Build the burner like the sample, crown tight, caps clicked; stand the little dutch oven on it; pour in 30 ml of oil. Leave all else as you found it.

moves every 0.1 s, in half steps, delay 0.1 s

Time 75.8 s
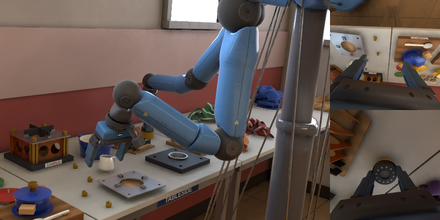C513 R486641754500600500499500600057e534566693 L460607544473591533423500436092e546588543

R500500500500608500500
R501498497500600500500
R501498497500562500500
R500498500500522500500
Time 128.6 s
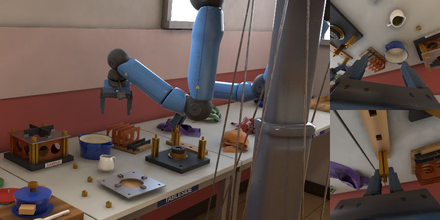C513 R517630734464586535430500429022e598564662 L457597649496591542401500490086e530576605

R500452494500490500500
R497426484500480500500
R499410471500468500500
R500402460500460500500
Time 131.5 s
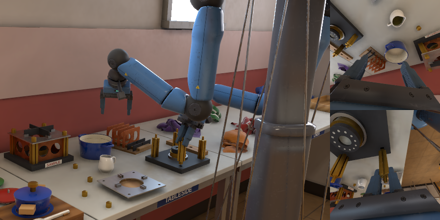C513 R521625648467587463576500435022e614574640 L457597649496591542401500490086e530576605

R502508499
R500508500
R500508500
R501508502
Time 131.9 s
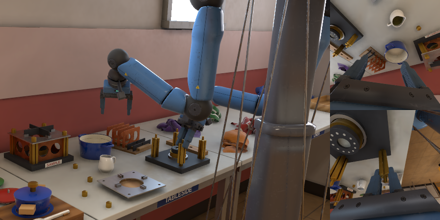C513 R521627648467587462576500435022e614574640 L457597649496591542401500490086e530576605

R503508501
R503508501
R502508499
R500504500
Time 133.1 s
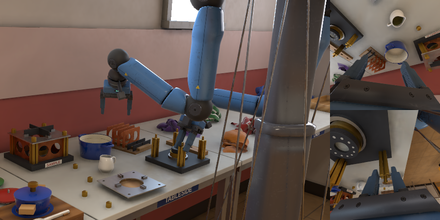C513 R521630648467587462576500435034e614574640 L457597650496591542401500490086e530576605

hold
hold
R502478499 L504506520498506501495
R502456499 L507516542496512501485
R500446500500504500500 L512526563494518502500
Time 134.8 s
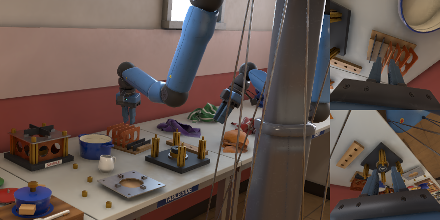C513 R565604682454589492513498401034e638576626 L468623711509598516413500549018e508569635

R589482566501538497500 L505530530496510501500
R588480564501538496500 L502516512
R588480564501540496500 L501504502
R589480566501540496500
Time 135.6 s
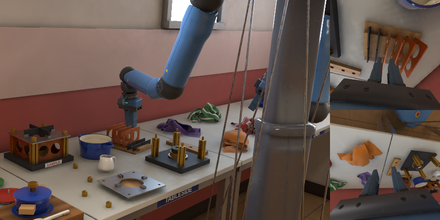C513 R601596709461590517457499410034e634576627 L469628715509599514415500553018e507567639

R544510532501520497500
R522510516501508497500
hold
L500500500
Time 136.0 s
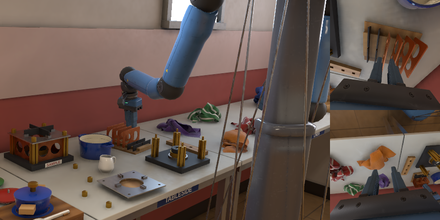C513 R609597715465591523445500416034e633576628 L469628715509599514415500553018e507567639

hold
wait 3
L501498502
hold
hold
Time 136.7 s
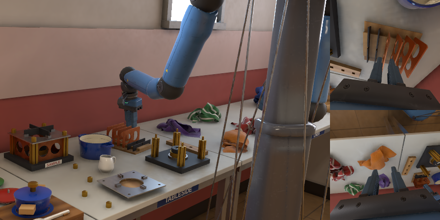C513 R609597715465591523445500416034e633576628 L469628715509599514415500553018e507567639

hold
L502514499500502500500
L502528499
L503532501
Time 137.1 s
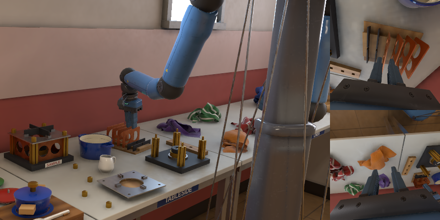C513 R609597715465591523445500416034e633576628 L469631715509599514416500554018e507567640

L501528502
L500516500
hold
hold
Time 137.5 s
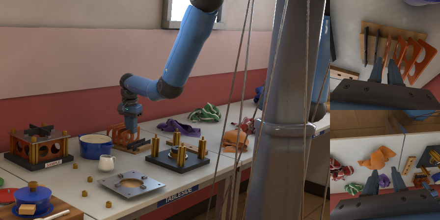C513 R609597715465591523445500416034e633576628 L469635715509599514416500554018e506566640

L501500497502500499482
hold
L500500500500500500500
hold
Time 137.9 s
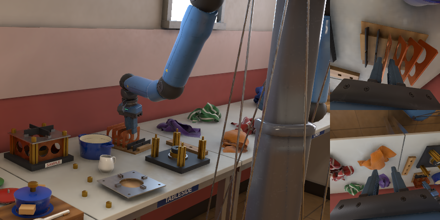C513 R609597715465591523445500416034e633576628 L469635715510598515416500554003e507566640

hold
hold
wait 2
L500480500
L503460497
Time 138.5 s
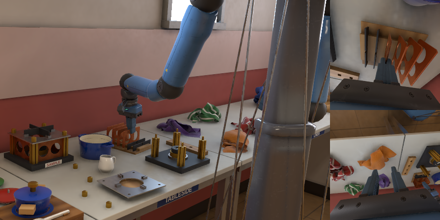C513 R609597715465591523445500416034e633576628 L469633715510598515416500554003e507567640

L518448486500502500500
L537446471500504500500
L553450455500506500500
L565456447500508500500
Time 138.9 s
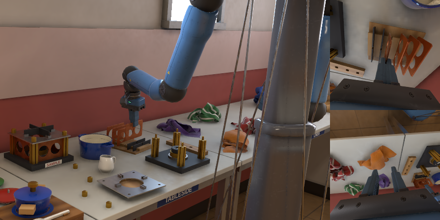C513 R609597715465591523445500416034e633576628 L476622709509598515417499556003e512571632

L570462444500508500500
L570462444499506498500
L570462444499506498500
L570464444499508498500
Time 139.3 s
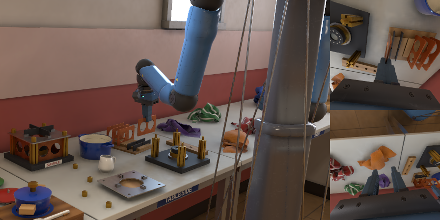C513 R609597715465591523445500416034e633576628 L492613697510598515420499560003e521575619

L570468444497508499500
L565474447498508501500
L550488459500506500500
L532502475
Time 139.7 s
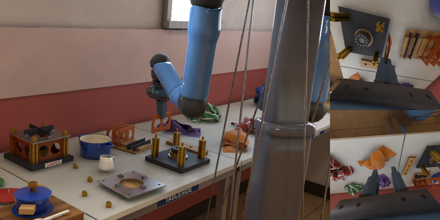C513 R609597715465591523445500416034e633576628 L504608687510599513423499564003e528576608

L515504489
L503502497
hold
hold
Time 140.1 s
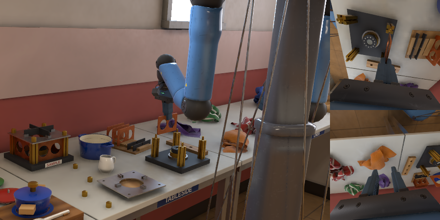C513 R609597715465591523445500416034e633576628 L507609684511598513424500565003e528576606

hold
L502502499
L503506501
L503508501
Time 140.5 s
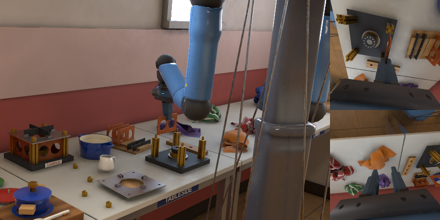C513 R609597715465591523445500416034e633576628 L508609684511598513424500565003e529576606

L500508500500502500500
L500508500
L500508500
L500508500
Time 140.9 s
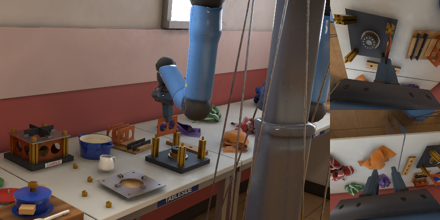C513 R609597715465591523445500416034e633576628 L508612685511599513424500565003e529576605

L500508500
L502506499
L502506499
L500504500
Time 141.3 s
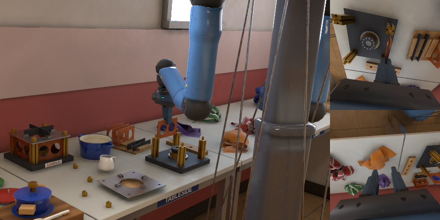C513 R609597715465591523445500416034e633576628 L508614685511599513424500565003e529576605

hold
hold
L500512500
L500530500
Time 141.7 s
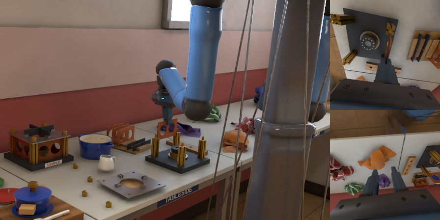C513 R609597715465591523445500416034e633576628 L508614685511598513424500565003e529576604

L499538498
L499536498
L500536500
L500538500
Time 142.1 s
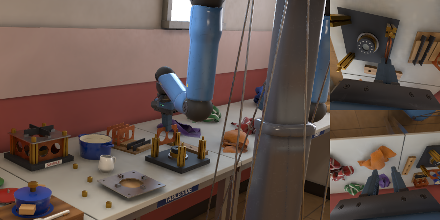C513 R609597715465591523445500416034e633576628 L508624685511598513424500565003e530576603

L501534497
L501528497
L500518500
L500510500
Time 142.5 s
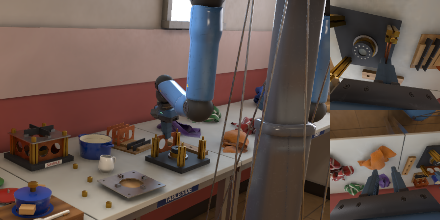C513 R609597715465591523445500416034e633576628 L508630685511598513424500565003e530576602

hold
hold
L500500500500500500513
hold
hold
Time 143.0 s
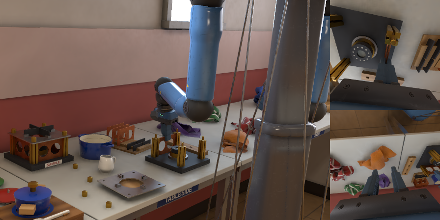C513 R609597715465591523445500416034e633576628 L508631685511598513424500565003e530576602

hold
hold
hold
hold
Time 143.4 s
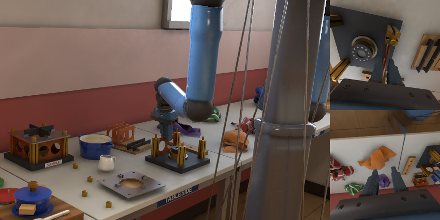C513 R609597715465591523445500416034e633576628 L508631685511598513424500565016e530576602

hold
L500478500
L497458503
L482454514500498500500
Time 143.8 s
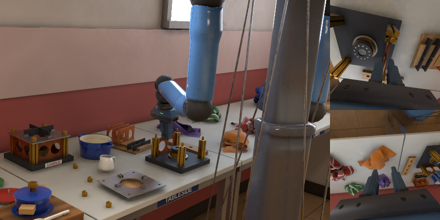C513 R609597715465591523445500416034e633576628 L507625685511598513424500565016e530576603

L463462529499496498500
L442480546499494498500
L424498558500492500500
L416504565500492500500
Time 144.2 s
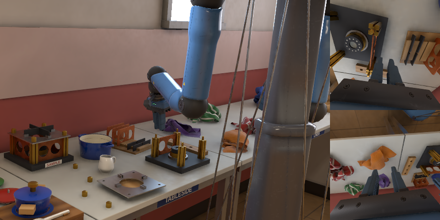C513 R609597715465591523445500416034e633576628 L495622694511598514421500562016e524576615

L416504565500494500500
L417504563501494502500
L417506563501492502503
L419508562501492502500
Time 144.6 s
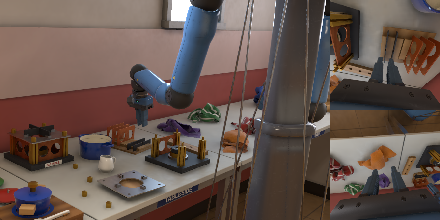C513 R609597715465591523445500416034e633576628 L474624710511598514418501557016e512570632

L424510558501492502500
L443518544
L465522528500496500500
L485514513
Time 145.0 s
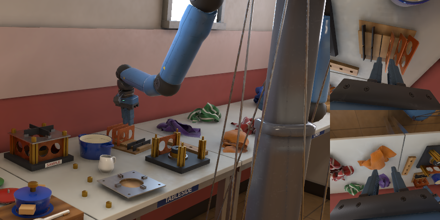C513 R609597715465591523445500416034e633576628 L463627719510598514416501554019e502563644

L497502503501500502500
L501498497
hold
hold
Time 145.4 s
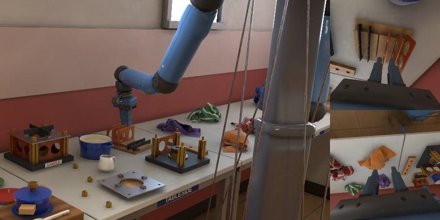C513 R609597715465591523445500416034e633576628 L463627719509598515416500554019e502563644

hold
hold
hold
L500514500
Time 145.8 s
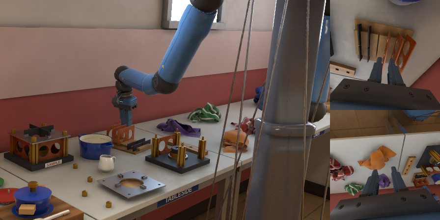C513 R609597715465591523445500416034e633576628 L463628719509598515416500554019e502563644

L501528502
L501532502
L500528500
L500516500
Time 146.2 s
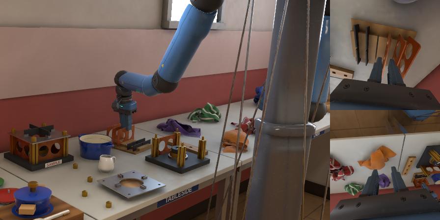C513 R609597715465591523445500416034e633576628 L463635719510598514416500554019e501562645

hold
hold
L502498499500498500481
hold
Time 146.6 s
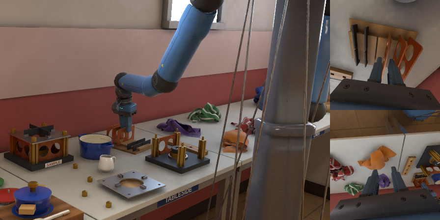C513 R609597715465591523445500416034e633576628 L463635719509598515415500553019e501562646

L500500500500500500500
hold
hold
hold
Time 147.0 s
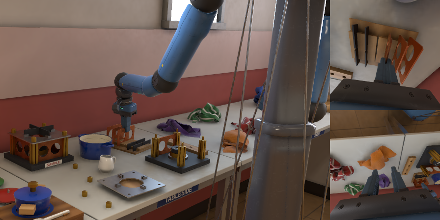C513 R609597715465591523445500416034e633576628 L463635719509598515416500554003e501562646

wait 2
L499476498500498500500
L499452498500494500500
L500428500500482500500
L502408499500470500500
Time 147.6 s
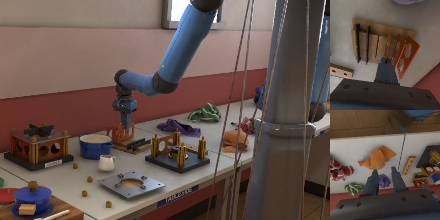C513 R609597715465591523445500416034e633576628 L463625719508598515412500548003e503563644

L506400492500460500500
L515404480500456500500
L534424457499452498500
L550450435499448498500
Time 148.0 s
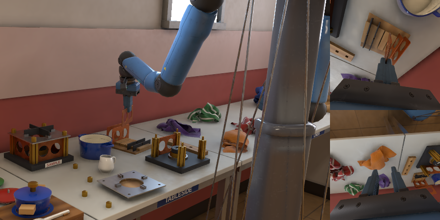C513 R609597715465591523445500416034e633576628 L467605714503598517401500516003e507567639

L561476421500452500500
L565490416500458500500
L567498415499460498500
L568502417497460499500
